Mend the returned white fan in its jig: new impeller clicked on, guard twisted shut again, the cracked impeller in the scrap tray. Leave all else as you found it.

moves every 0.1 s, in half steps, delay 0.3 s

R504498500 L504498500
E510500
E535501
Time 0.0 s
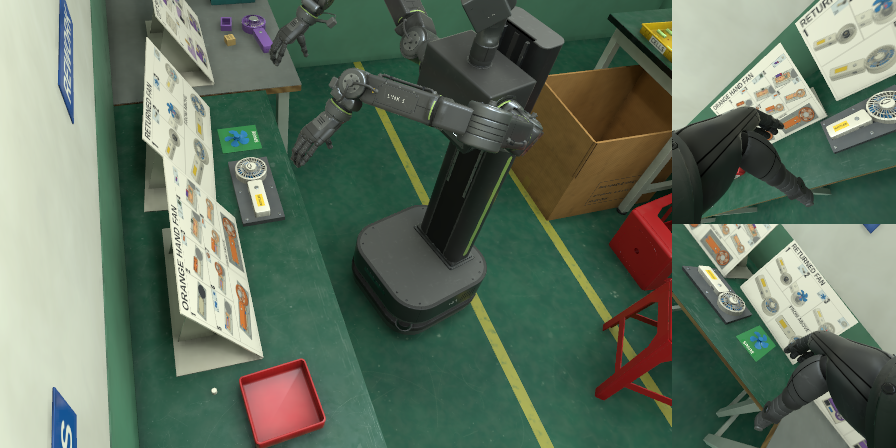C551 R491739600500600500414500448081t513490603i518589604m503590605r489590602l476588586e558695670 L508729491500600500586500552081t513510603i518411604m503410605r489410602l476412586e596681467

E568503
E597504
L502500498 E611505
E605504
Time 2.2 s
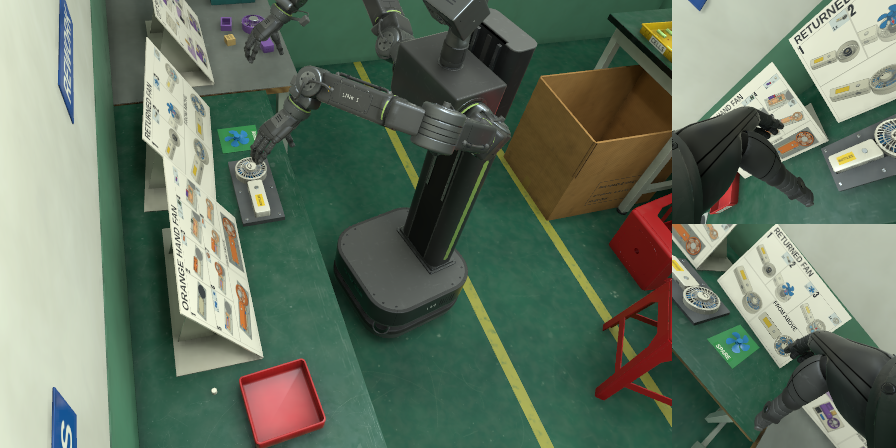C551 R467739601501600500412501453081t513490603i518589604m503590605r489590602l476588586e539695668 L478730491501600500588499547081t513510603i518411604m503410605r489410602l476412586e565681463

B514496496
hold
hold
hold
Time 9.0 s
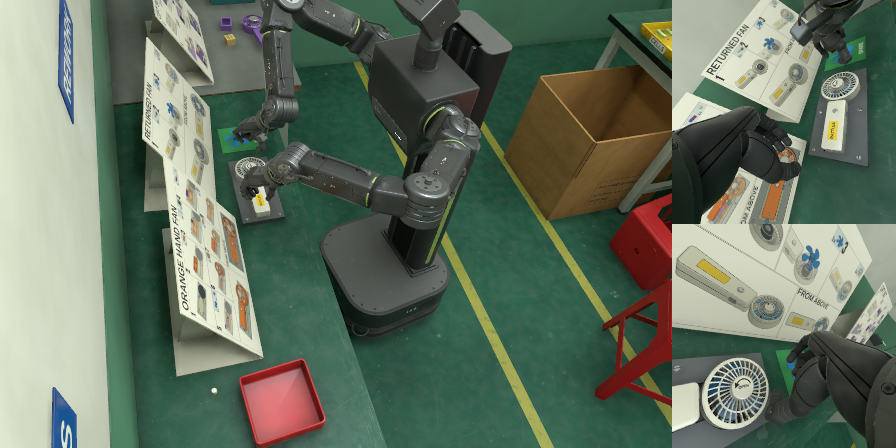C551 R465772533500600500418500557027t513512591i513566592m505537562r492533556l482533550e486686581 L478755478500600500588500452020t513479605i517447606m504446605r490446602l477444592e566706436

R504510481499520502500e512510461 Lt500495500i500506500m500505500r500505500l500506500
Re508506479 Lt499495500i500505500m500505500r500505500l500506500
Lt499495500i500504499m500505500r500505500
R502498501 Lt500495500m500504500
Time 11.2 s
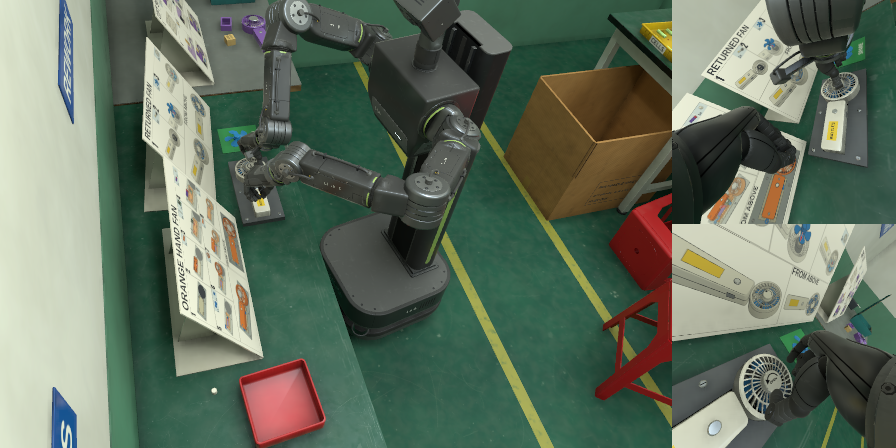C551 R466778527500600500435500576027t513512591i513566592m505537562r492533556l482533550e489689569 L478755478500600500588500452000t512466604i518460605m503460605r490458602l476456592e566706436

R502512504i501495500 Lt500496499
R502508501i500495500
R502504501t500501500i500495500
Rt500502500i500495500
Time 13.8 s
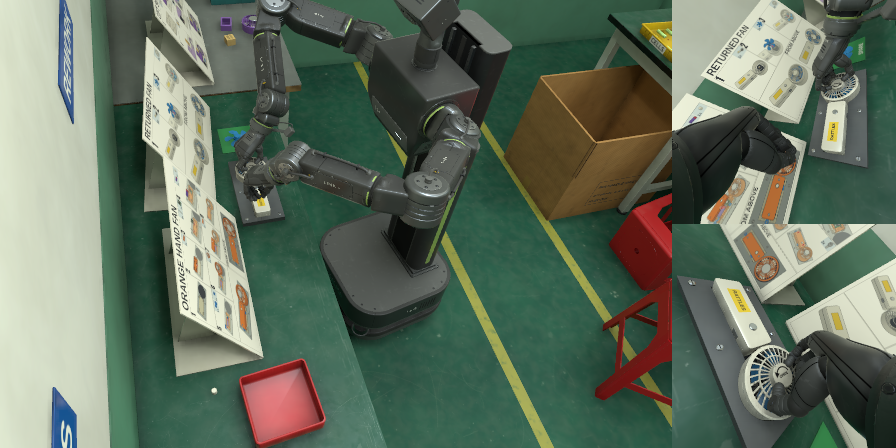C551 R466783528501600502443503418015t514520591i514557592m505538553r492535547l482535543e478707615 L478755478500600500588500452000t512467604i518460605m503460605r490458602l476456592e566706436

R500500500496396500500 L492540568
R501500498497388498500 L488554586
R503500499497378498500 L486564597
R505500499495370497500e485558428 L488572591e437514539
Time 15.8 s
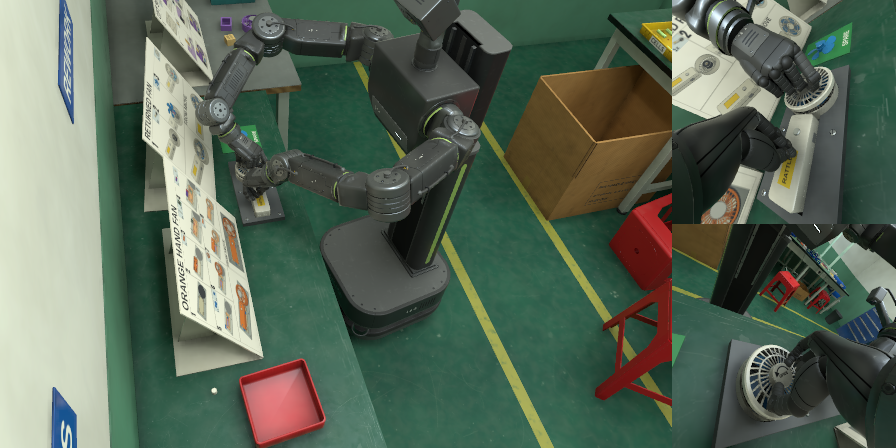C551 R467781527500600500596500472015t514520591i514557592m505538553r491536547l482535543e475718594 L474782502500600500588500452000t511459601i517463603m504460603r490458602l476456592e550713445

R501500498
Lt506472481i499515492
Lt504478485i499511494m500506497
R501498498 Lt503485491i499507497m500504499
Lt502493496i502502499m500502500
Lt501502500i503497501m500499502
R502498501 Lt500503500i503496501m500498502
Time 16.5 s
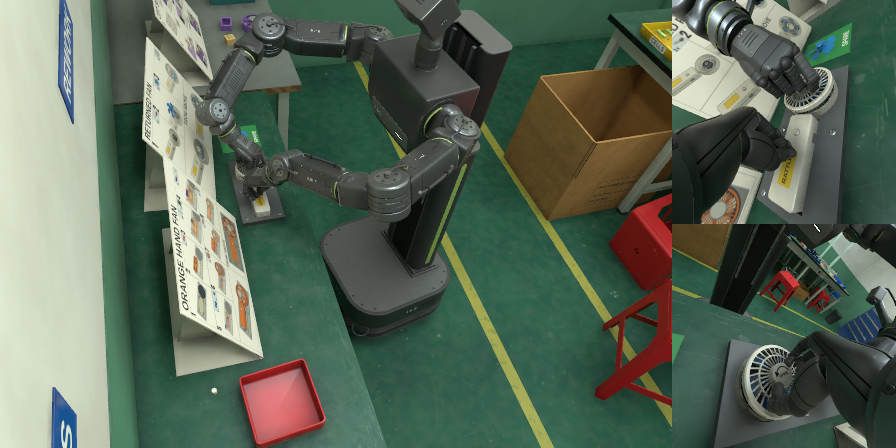C551 R467782527500600500596500472015t514520591i514557592m505538553r491536547l482535543e475718594 L474782502500600500588500452000t510458601i517463604m502460603r490458602l476456592e550713445

R500484507500506500500t501513495i503485493 Lt499502500
R498470515500514500500
R490462540500524500500t500512495i502486493 Lt498501500
R480464569500534500500t500511495i502487494e505476585
R471474599500542500500e512478609 Lt498502500i502495502m499497503
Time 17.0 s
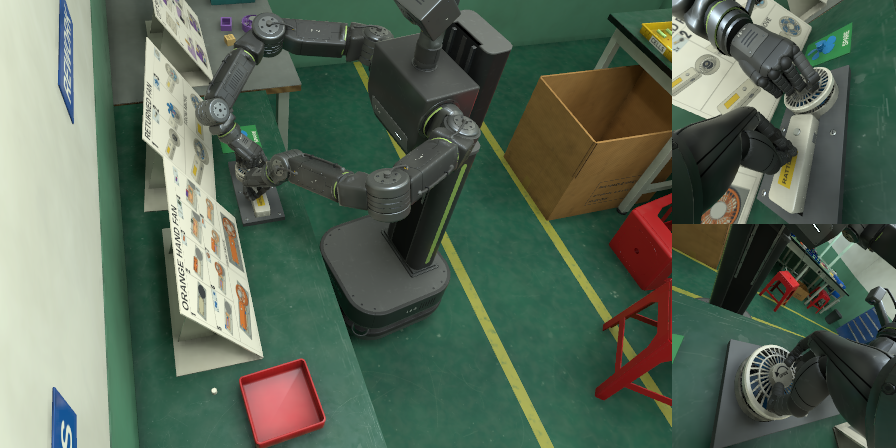C551 R466780527500600500595500470015t514520591i515557592m505538553r491536547l482535543e475717596 L474782502500600500588501452000t511462601i519463604m503460603r490458602l476456592e550713445

R465486617501548498500e521484622
R464494627501548498500
R463498629501548498500 Lt499502499
R462500631501548498500 Lm499496502
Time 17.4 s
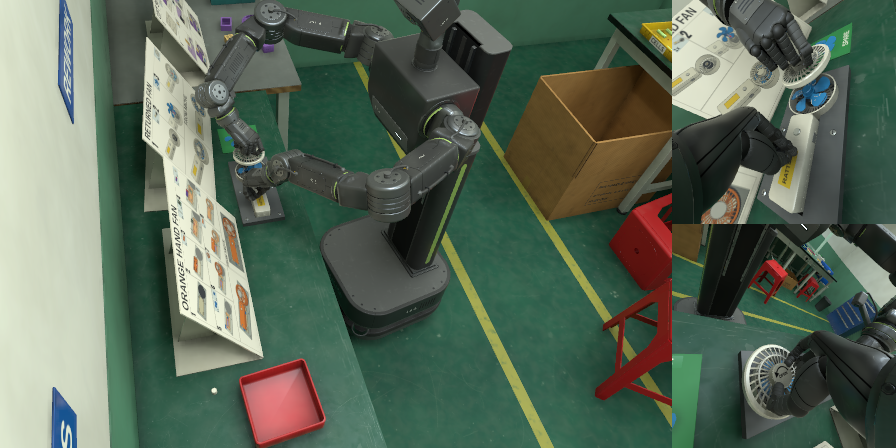C551 R463775539500600499588500452015t514520591i514557592m505538553r491536547l482535543e476713613 L474782502500600500588501452000t511462601i519462604m503460604r490458602l476456592e550713445

R462498631500550500500e549506609
R461500631502550501500 Lt498501500i502495501
R463500629502548501500
R463500629503548499500
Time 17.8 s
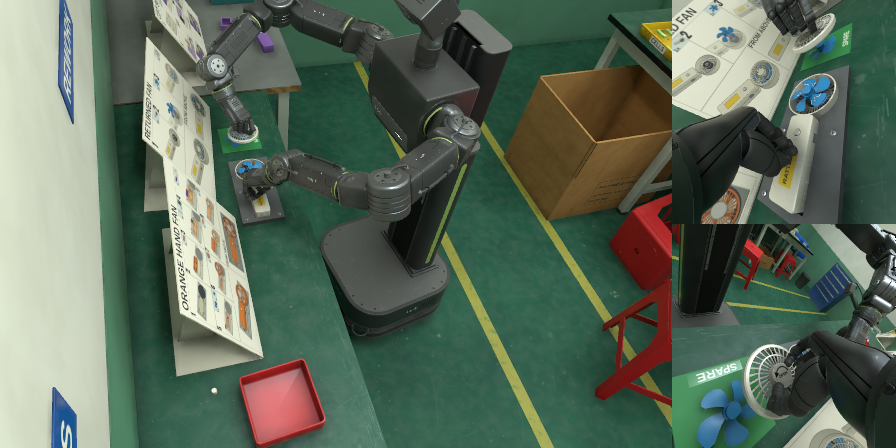C551 R457775558500600499573499432015t514520591i515557592m505538553r491536547l482535543e481714629 L474781502500600500588501452000t511463600i520462604m503461604r490458602l476456592e550713445

R464502627503548499500 Lt498501500i503495502
R468520612501548498500 Lm498496503
R475544588500548500500
R483562555502542501500 Lt498502500
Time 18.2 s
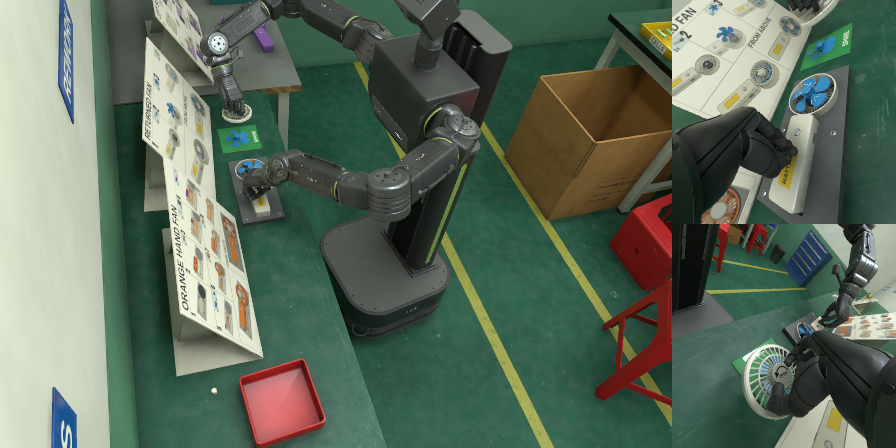C551 R449775583500600500548500412015t514520591i515557592m505538553r491536547l482535543e493717649 L474782502500600500588501452000t511463600i520463604m503461604r490458602l476456592e550714445

R491570530502534501500
R497560512502522501500
R502544504502512501500t500508497i501490496
R502524501t500503499i500496499
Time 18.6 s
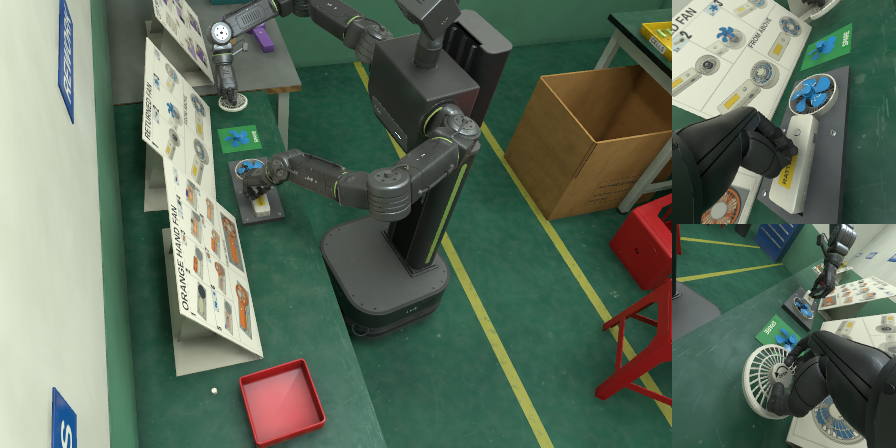C551 R445782597500600500523499403015t514520591i515557592m505538553r491536547l482535543e499721655 L474781502500600500588501452000t511463600i520462604m502460604r490458602l476456592e550714445

Rt500499500i500501500
hold
R501502498t499497500i500502500
Ri500502500 Lt498501500i501496501
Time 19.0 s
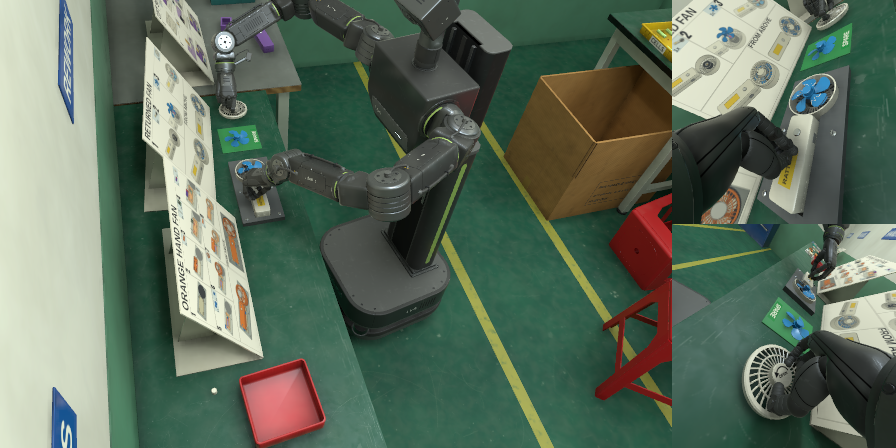C551 R445789598500600500516500401015t514520591i514557592m505538553r491536547l482535543e499722655 L474781502500600500588501452000t511464600i520462604m502460604r490458602l476456592e550714445

Rt499494501i499506500m500500501r500500501l500500501
Rt500496500m500499504r500500503l500500502
Rt500498499i499503499m500500505r500499503l500499502 Lm499496502
Rt500501499i500500499m500500505r500498505l501498505
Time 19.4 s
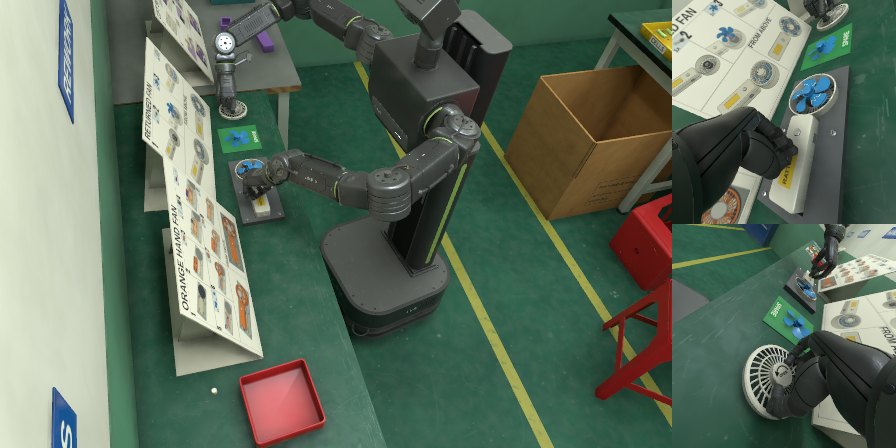C551 R445790598500600500516500401019t513517591i514560592m505538553r491536547l482535543e499722655 L474781502500600500588501452000t511464600i520461604m502460604r490458602l476456592e550714445

Rm500500505r500499503
Rm500499504r500500503l500500503 Lt498500501i501498501m499497502
Rr500500502l500500502
Rm500500502
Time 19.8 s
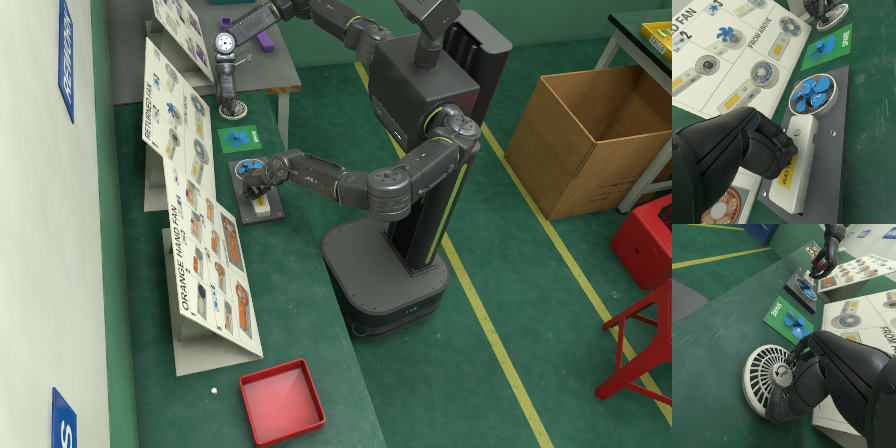C551 R445790598500600500516500401024t513514590i513564591m505537558r491534552l482533547e499722655 L474781502500600500588501452000t511464600i520461604m502460604r490458602l476456592e550714445

Rm500500501r500500502 Li500498501
hold
Rr500500501
R501490498500502500500
R503474495500506500500 L501510498
R506452485500512500500t500502500i500498500
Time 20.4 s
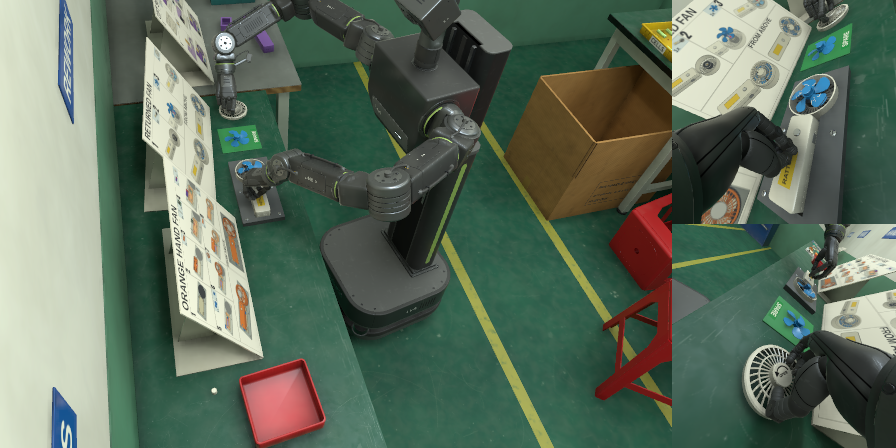C551 R445790598500600500516500401022t513515590i513564591m505537562r491534555l482533550e499722655 L474781502500600500588501452000t510463601i520461604m502460604r490458602l476456592e550714445

R511430467500520500500t500503499i500497499m500500499
R519426441500526500500t500501500i500499500m499500500 L504510498
R526440413500530500500t500501500i500498500m499500500
R534464392500532500500t501505499i501494499m500500499r500500498l500500499
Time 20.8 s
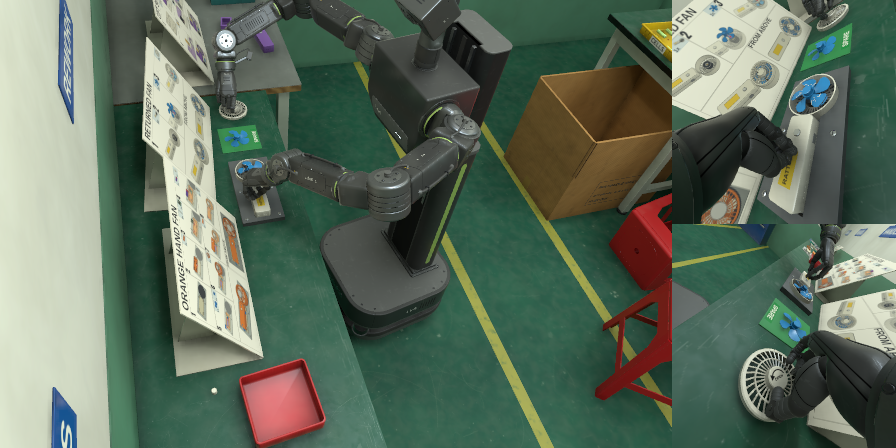C551 R445786597500600500513500401022t513515590i513563591m505537562r491534555l482533550e500722656 L474781502500600500588501452000t510463601i520461604m502460604r490458602l476456592e549714445

R537482380498530499500t501500500i500499500m501500500r501500500l501500500e475482476
R540492375497530501500t501504499i501496499m501500499r500500499l500500499e465478465
R539496372497528501500t500499501i500502501m500500501r500500501l500500501e456470453
R542498371497528501500e450466440 Li500499500
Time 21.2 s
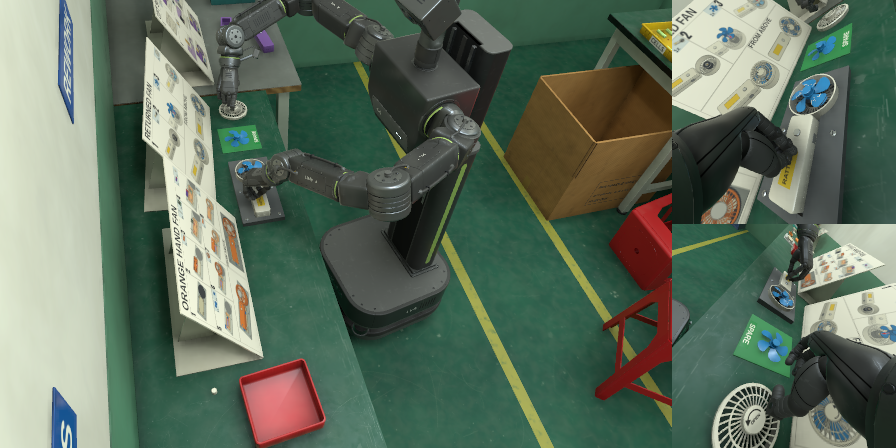C551 R448776585500600501497501400017t513518590i514560591m505537562r491534555l482533550e500720657 L474781502499600500588501452000t510463601i520461604m502460604r490458602l476456592e550714445

R541500373497528501500
R541500373497528501500
R541500373499528502500
R541500373500528500500 Lm499496503
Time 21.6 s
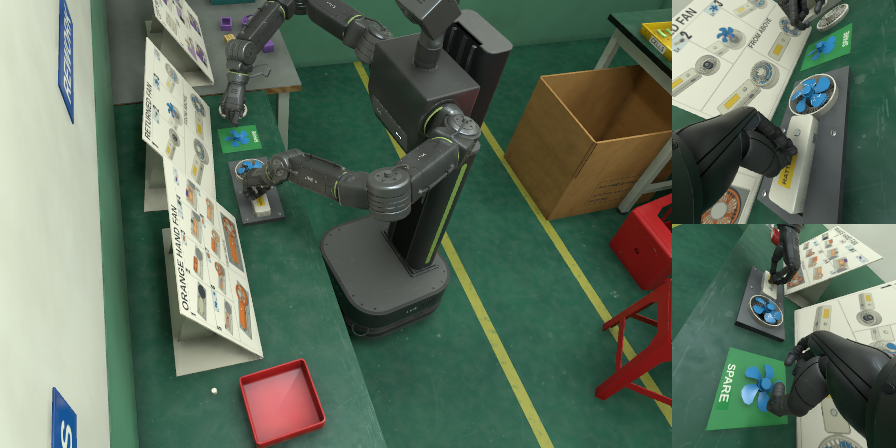C551 R454775564500600501480501402016t514520590i514559591m505536562r492534555l482533550e494716649 L474781502499600500588501452000t510463601i520461604m502460604r490458602l476456592e549714445

R539500376500526500500 Lt499501500
R535504391497524501500e459484397
R526510418497518501500
R516514449497514501500
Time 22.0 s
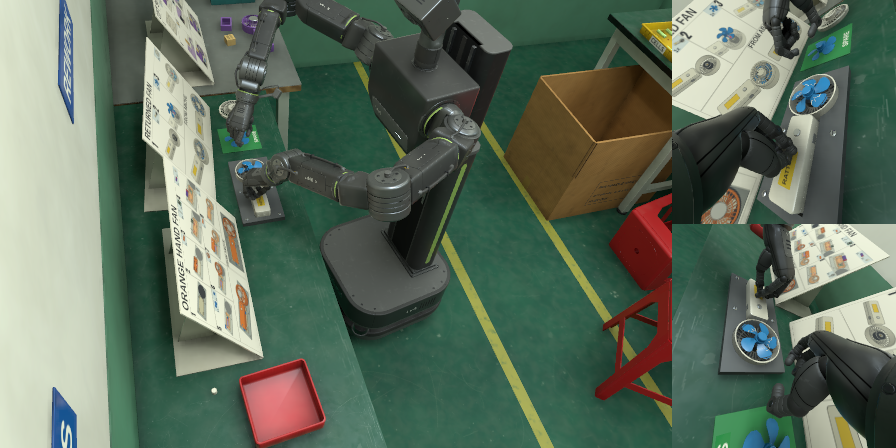C551 R462775541500600501462501407017t514519591i514560591m505537562r492534555l482533550e482709630 L474781502499600500588501452000t510463601i520461604m502460604r490458602l476456592e549714445

R508512475
hold
hold
hold
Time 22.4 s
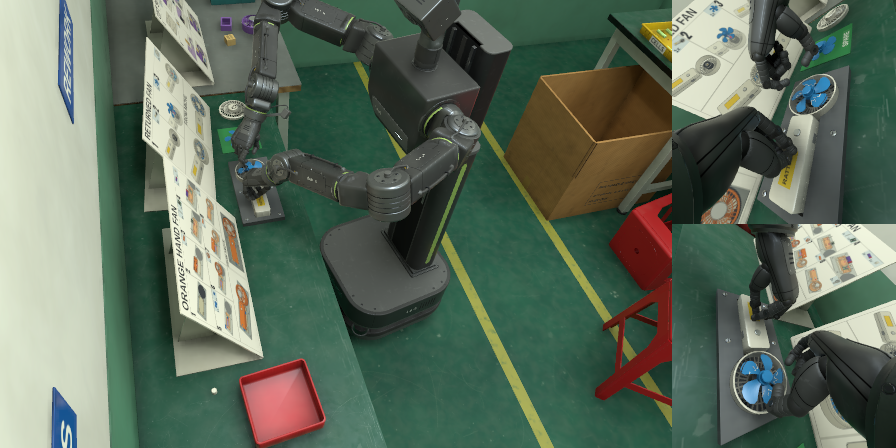C551 R466777528500600500453500412017t514519591i514560591m505537562r492534555l482533550e479708619 L474781502499600500588501452000t510464601i520461604m502460604r490458602l476456592e549714445

hold
R502510501
R502522501
R503534499 Li499500500
R501536498t501503500i500497500
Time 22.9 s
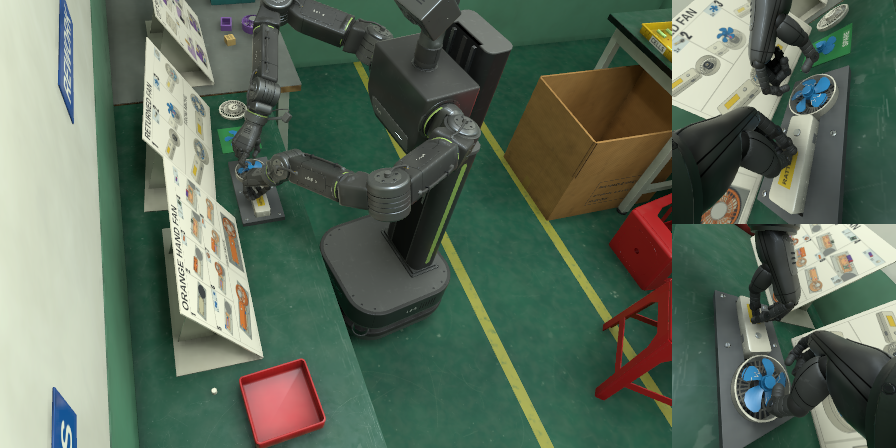C551 R466777527500600500452500412017t514519591i514560591m505537562r492534555l482533550e478709619 L474781502499600500588501452000t510464601i520461604m502460604r490458602l476456592e550714445

R501530498t501505500i500495500
R501522498i500495500 Lt499501499
Ri500495500
R503508499i501495500
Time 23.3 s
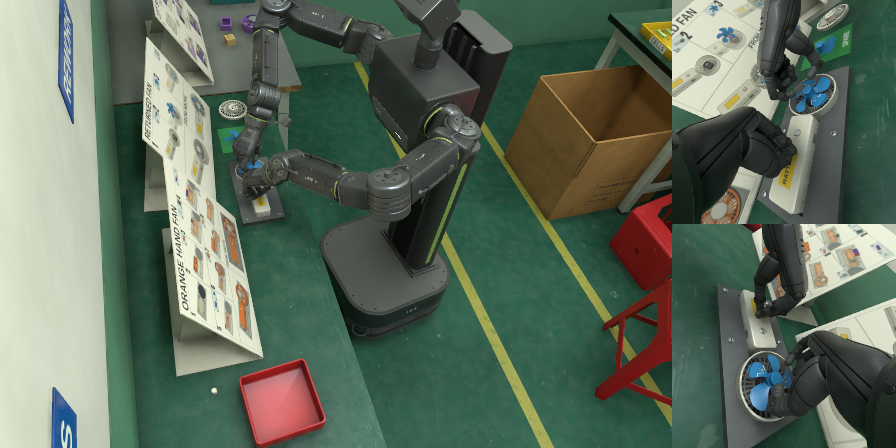C551 R466783527500600500452500412015t514520591i514559592m505537562r492534555l482533550e478712618 L474781502499600500588501452000t510464601i519461604m502460604r490458602l476456592e549714445

Rt500499500i501495500
Rt499497500i500495500
Rt500498500i500499500
R500500500t500504499i500497498m500500499r500500499l501500499
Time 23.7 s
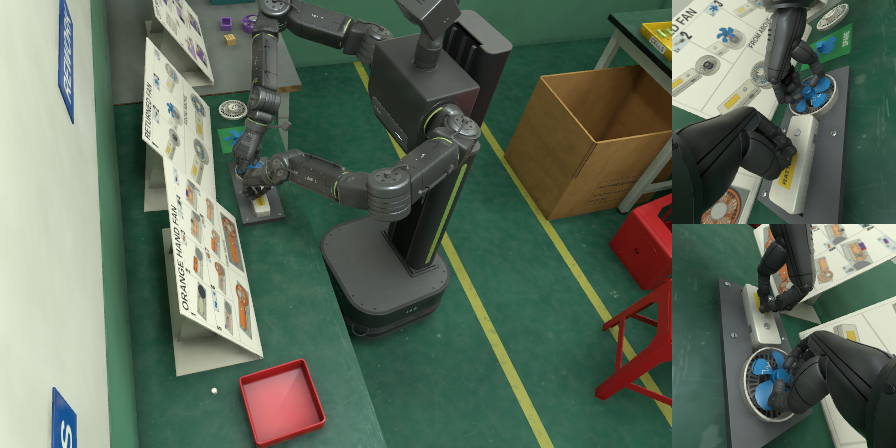C551 R466785527500600500452500412008t515524590i515552592m505536562r492534555l482533550e477713618 L474781502499600500588501452000t510464600i519461604m502461604r490458602l476456592e549714445

Rt501509497i502493496m500500497r500500497l501500498
Rt501511496i502491495
Rm500500497l501500498 Li500501500
R503496499t500510496i501490495m500500497r500500498l501500498 Lm499496502
R503494499r500500498
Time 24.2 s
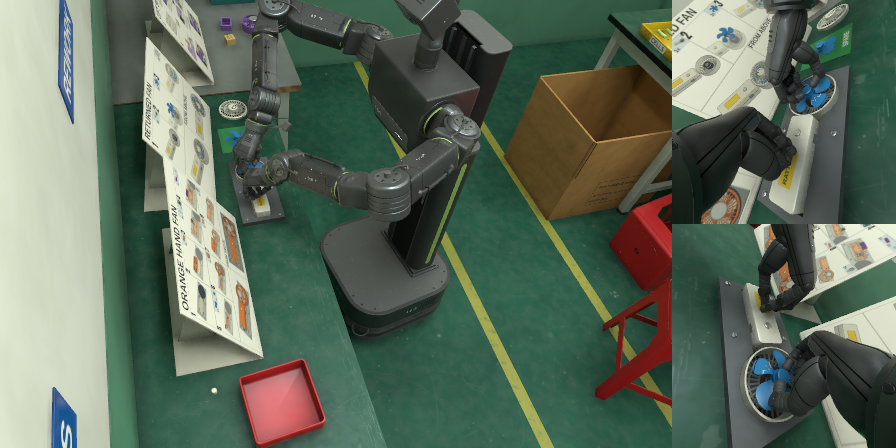C551 R466785527500600500452500412007t515524590i516550591m505537560r492534554l482533549e477713618 L474781502499600500588501452000t510465600i519461604m502461604r490458602l476456592e549714445

R501492498m500500497r500500498l500500498 Lt499499501
R500488500i502489494r500500498l500500498
R500486500
R502484501t501510495m500500498r500500498l500500498
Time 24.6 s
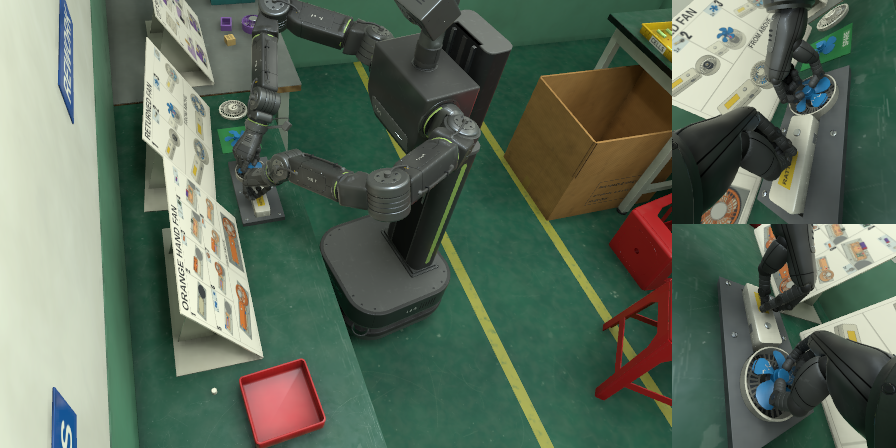C551 R466785527500600500452500412006t514525591i515551592m505537557r492534551l483533547e477713618 L474782502499600500588501452000t510465600i519462604m502461604r490458602l476456592e550714445

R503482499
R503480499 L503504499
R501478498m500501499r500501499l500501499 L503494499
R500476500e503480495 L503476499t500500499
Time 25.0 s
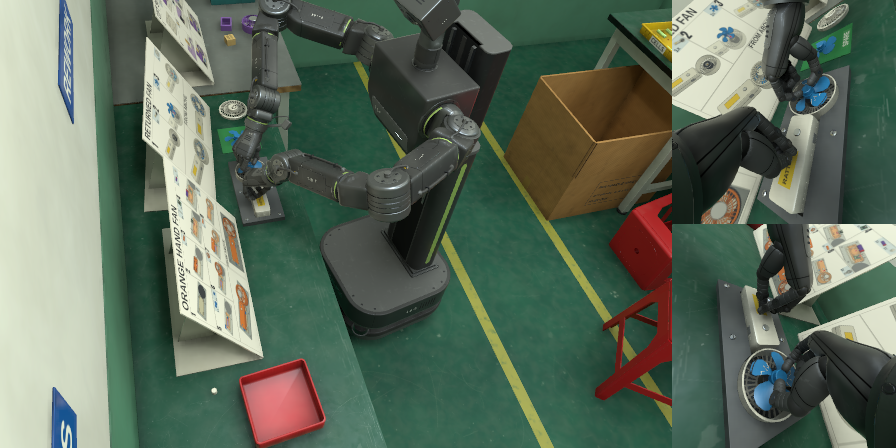C551 R466783527500600500452500412006t514525591i515550592m505537555r492534549l483533545e478712618 L474781502499600500588501452000t510464601i519461604m502460604r490458602l476456592e550714445

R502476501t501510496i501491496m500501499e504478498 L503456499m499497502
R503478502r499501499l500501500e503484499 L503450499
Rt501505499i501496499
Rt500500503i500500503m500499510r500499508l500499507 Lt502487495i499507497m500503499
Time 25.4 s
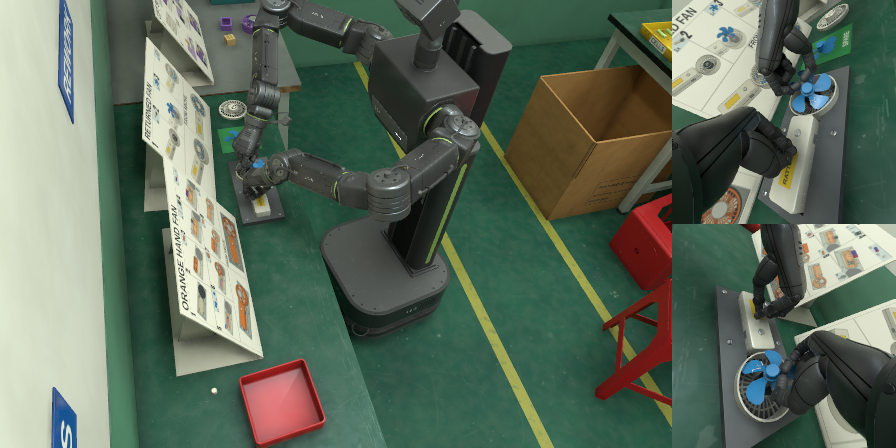C551 R466779527500600500452500412000t515532587i517542588m505537553r492535548l482534543e478709619 L474780501500600500588500452000t510464600i519461605m501457606r490458602l476456592e550712445

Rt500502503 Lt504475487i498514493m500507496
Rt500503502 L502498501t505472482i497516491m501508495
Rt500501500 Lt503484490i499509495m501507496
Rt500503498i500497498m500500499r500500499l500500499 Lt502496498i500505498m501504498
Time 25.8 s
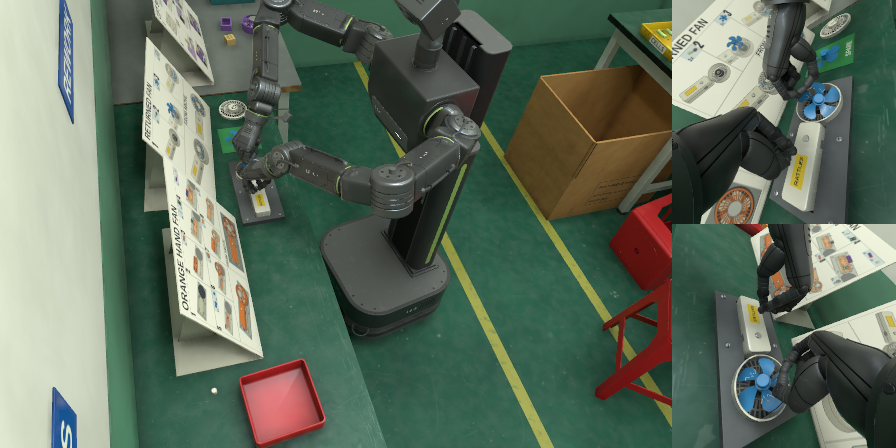C551 R466777527500600500452500412000t515532590i517542591m505536558r492534552l482533547e479708619 L474775501500600500588500452000t510460599i519464604m501457606r490458602l476456592e551710445

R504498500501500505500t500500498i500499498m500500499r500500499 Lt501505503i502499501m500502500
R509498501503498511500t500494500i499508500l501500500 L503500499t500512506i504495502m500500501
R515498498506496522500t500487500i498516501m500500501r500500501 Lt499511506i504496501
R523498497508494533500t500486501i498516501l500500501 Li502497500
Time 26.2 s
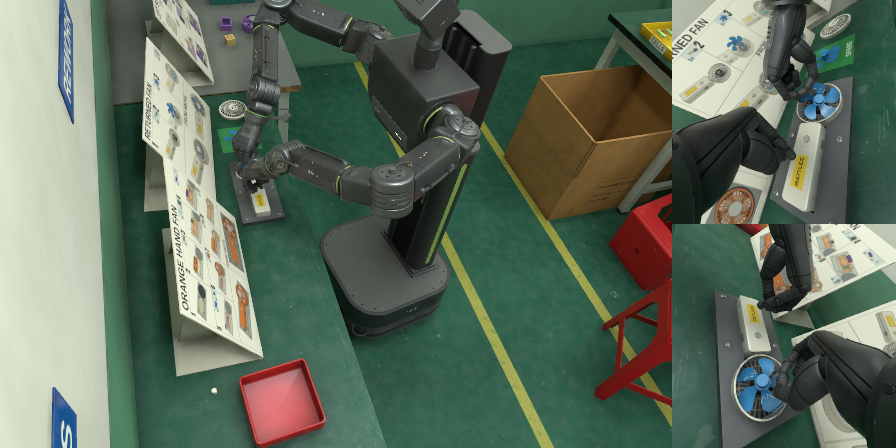C551 R466777527500600500452500412000t514533591i516543591m505537562r492534555l482533549e479708619 L474774502500600500588500452000t509454596i516466602m501457606r490458602l476456592e551710445

R525498497509494543500 Li502497499m500500499
R528496496510492546500t499496500
R528496496509492547500 Lm501500499
R527496498510492546500t500500499 Li501497501
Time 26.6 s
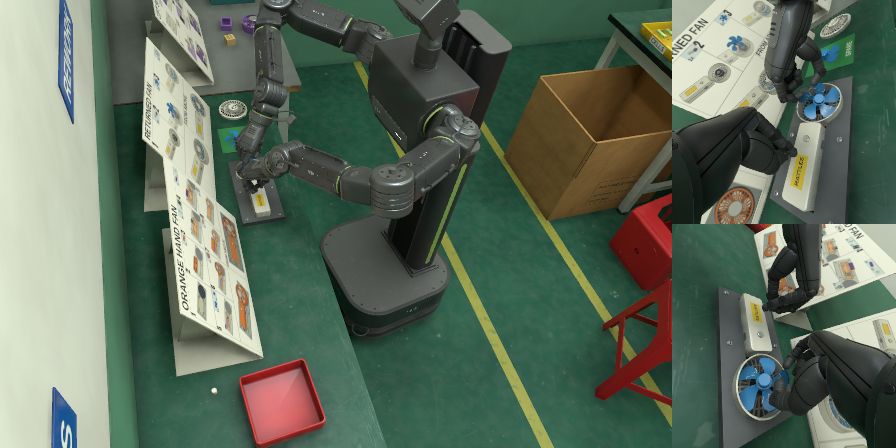C551 R468777527487599503454497411014t514521591i514558592m505537562r492534555l482533550e478708617 L474774501500600500588500452000t510457599i519464604m501457607r490458602l476456592e551710445

R524498498507494539500
R520498498505496531500e495498462 Lt497507503i500499501
R514498499504498521500e497496470
R507498500503498511500
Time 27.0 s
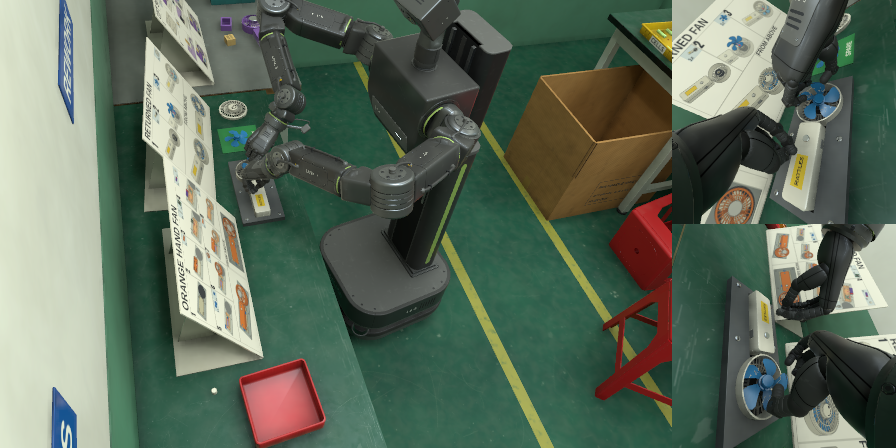C551 R471776527461592508460490409017t514519591i514560592m505537562r492534556l482533550e477709611 L474775501500600500588500452000t511458600i520462602m502457606r490458602l476456592e551710445

hold
Lm501501499
hold
hold
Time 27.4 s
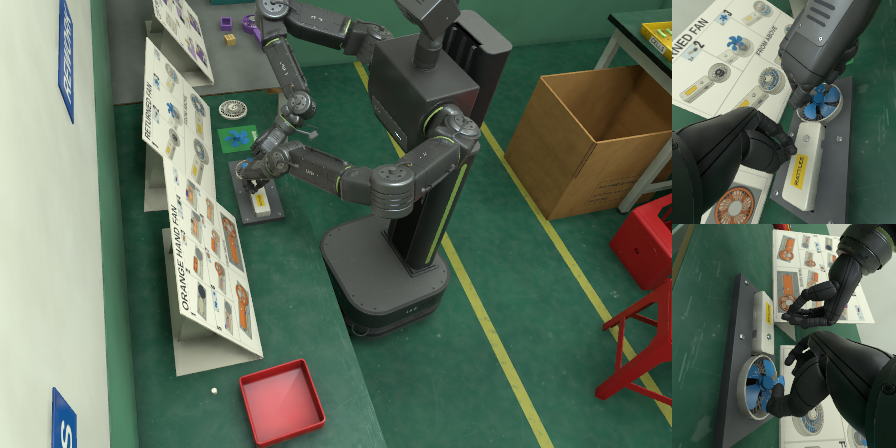C551 R473776527451587509463488408017t514519590i514560592m505537562r492534556l482533550e476708608 L474775501500600500588500452000t511458600i520462603m502457606r490458602l476456592e551710445

R497510501
R492522502 Li501499500
R486532503
R484536504t500503500i500497499
R485530505t500505500i500495499 Lm501502499
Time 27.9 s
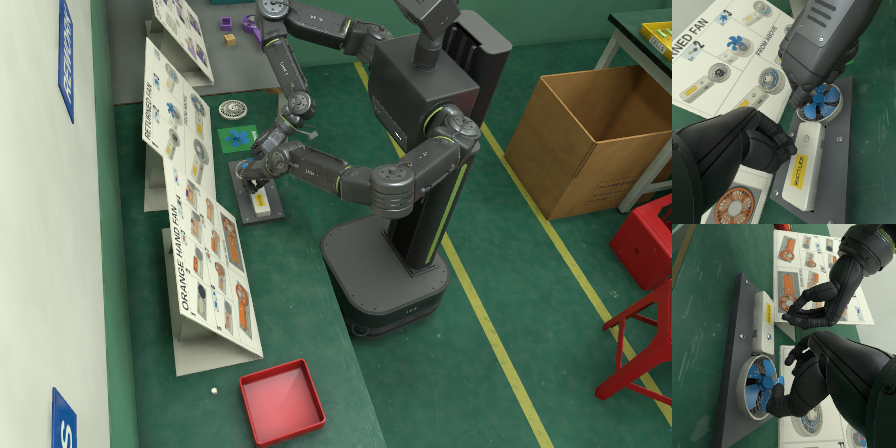C551 R472776527450586509463488408017t514519590i514560592m505537562r492534556l482533550e476708608 L474775501500600500588500452000t511458600i520462603m502457606r490458602l476456592e551710445

R491520504i500495500
R495510501i500495500
R497506501i500495500
Rt501501500i501495500
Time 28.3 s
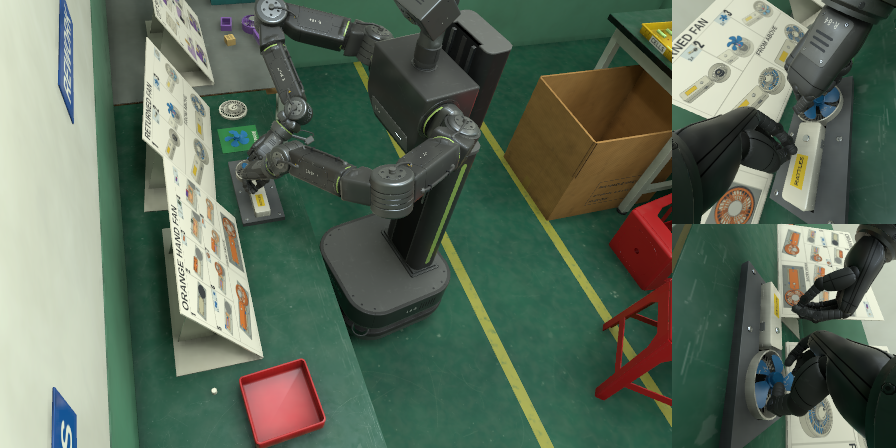C551 R469782527451586509463488408012t514522590i514557591m505537562r492534556l482533550e476713608 L474775501500600500588500452000t512458600i520461602m503457606r490458602l476456592e551710445

Rt501502500i501495500
Rt500503500i500495500 Lt496507502
Rt500500499i500499500
Rt500503498i500496497m500500499r500500499l500500499
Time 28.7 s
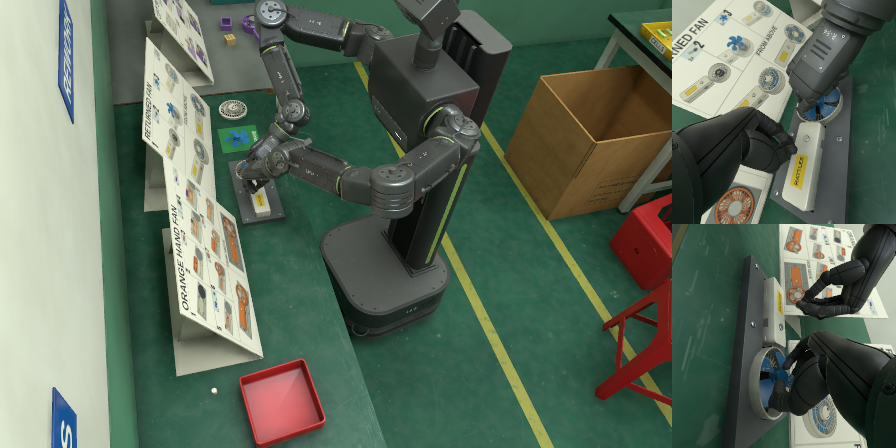C551 R469784527450586509463488408007t515524590i515551592m505537562r492534556l482533550e475714609 L474775501500600500588500452000t512458600i520461603m503457606r490458602l476456592e551710445

Rt501505498i501495497m500500497r500500497l501500498
R502494501t501506498i501494497 Li501499501
R500484500499500497500m500500497l501500498
R497478501497500489500t500504498i501495498m500500497r500500498l500500498
R496476502496502479500r500500498l500500498
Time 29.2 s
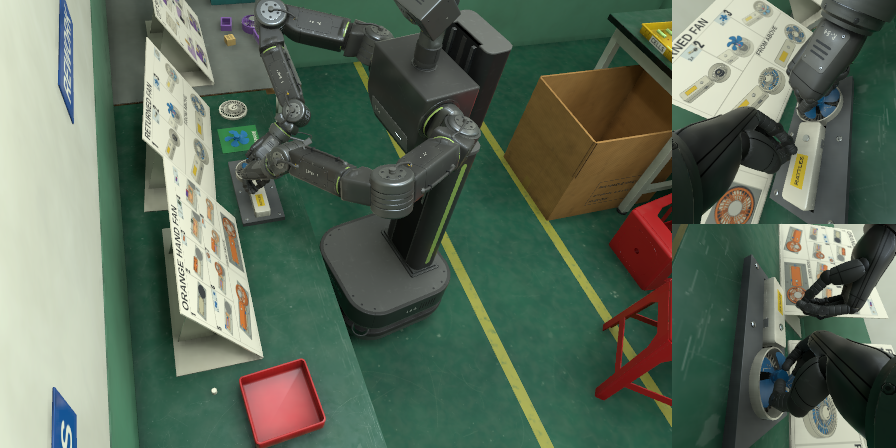C551 R469784527451586509463488408007t514525591i515551592m505537561r492534554l482533549e475713609 L474775501500600500588500452000t512459600i520461603m503458606r490458602l476456592e551710445

R493478503494502471500m500500497r500500498l500500498 L502498501
R495476501494504464500r500500498e509472531
R495476501491504460500e511472528
R495474501492504458500m500501498r500501498l500501499
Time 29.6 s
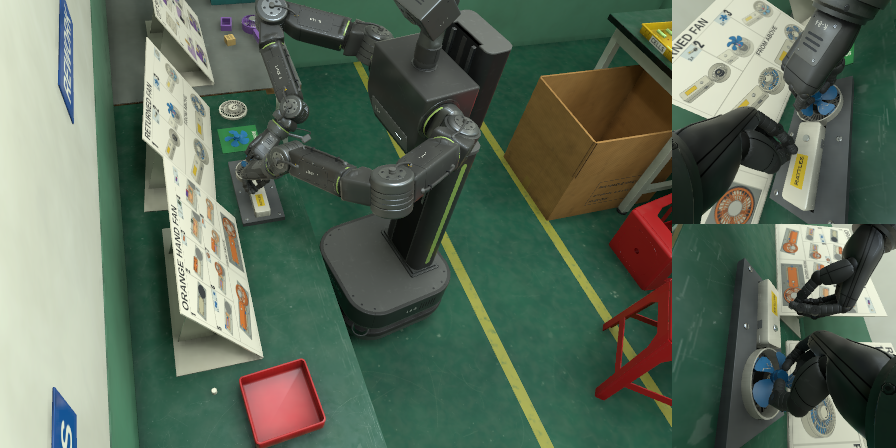C551 R468781527457590508462490408006t514525591i515550592m505537557r492534551l482533546e476711612 L474775501500600500588500452000t512459600i521461603m503458606r490458602l476456592e551710445

R495476501492502458500
R495476501491502460500
R496480500493502465500
R496484500492502474500r499501499l500501499
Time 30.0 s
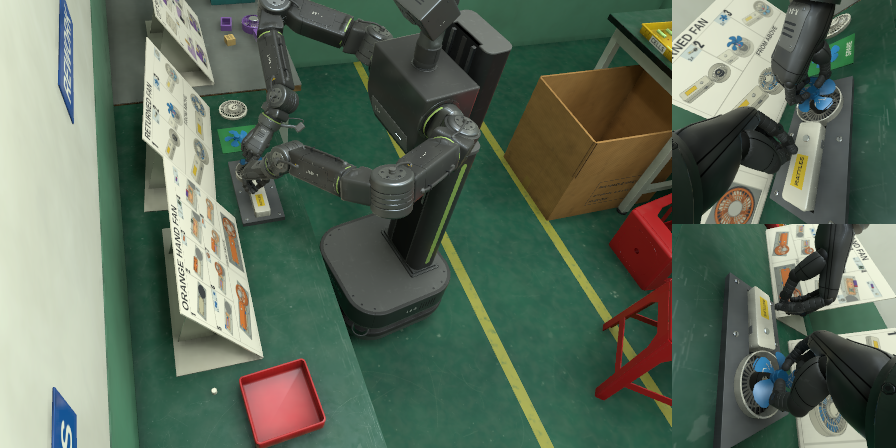C551 R468778528476597505458494409007t514525591i515550592m505537555r492534550l482533545e478707616 L474775501500600500588500452000t512459600i521461603m503458606r490458602l476456592e551710445

R498488499496502484500
hold
hold
hold
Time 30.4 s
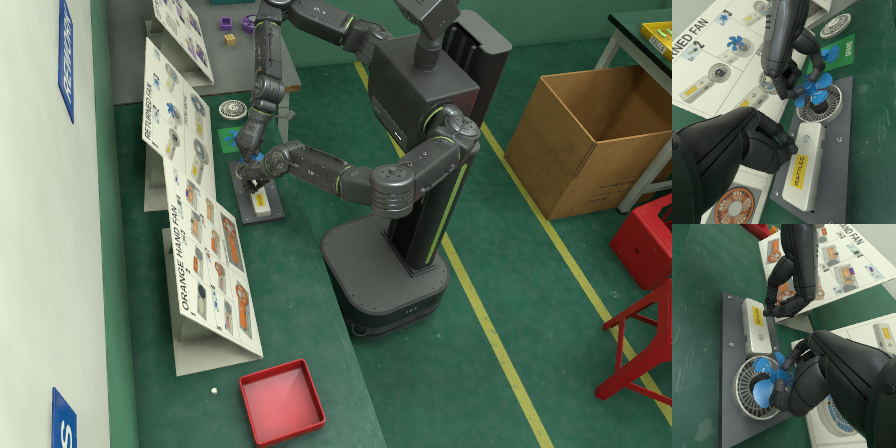C551 R467775528497600501457499410007t514525591i515550592m505538554r492535548l482534544e479705619 L474774501500600500588500452000t512459600i521461603m503458606r490458602l476456592e551710445

hold
R502494501500504500500 L505484499
R503486499500510500500 L511468493500502500500
R503474495500518500500 L533458476500506500500
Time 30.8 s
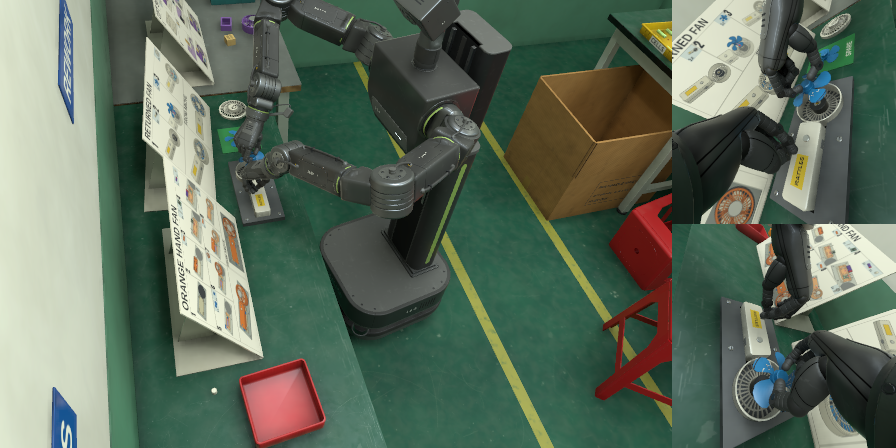C551 R467774527500600500456500410007t514525591i515550592m505538554r491535548l482535544e479705619 L474774501500600500588500452000t512459600i521461603m503458606r490458602l476456592e551710445

R505468487500526500500 L558456458500508500500
R508468479500530500500 L581460439500508500500e585488451
R510472471500532500500 L590466431500508500500e601490448
R509478473500526500500 L594470428500508500500
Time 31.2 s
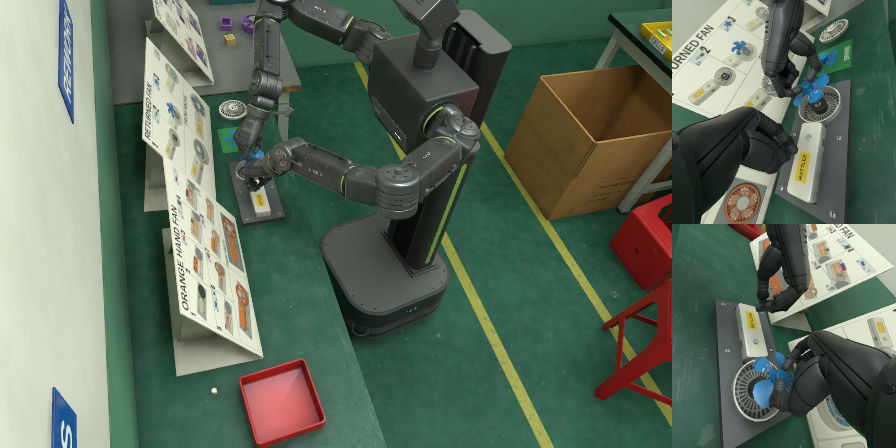C551 R467771527500600500448500414007t514525591i515550592m505538554r491535548l482535544e480703619 L478769498500600500587500450000t512459600i521461603m503458606r490458602l476456592e556708441

R508486479499520502500 L589474432501508498500
R505492487 L572478445499506497500
L553484462499506497500
L531490479
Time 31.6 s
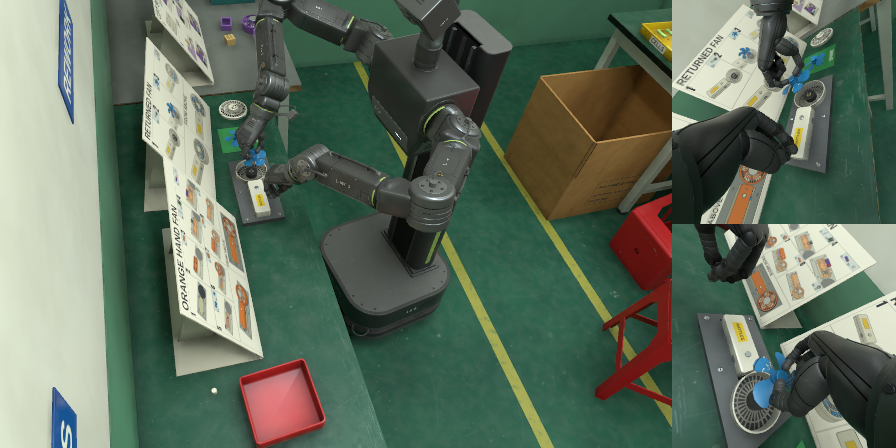C551 R468767522500600500436500424007t514525591i515550592m505538554r491535548l482535544e479701613 L493764486499600500584501446000t512459600i521461603m503458606r490458602l476456592e574707433

hold
Li500499500
hold
hold
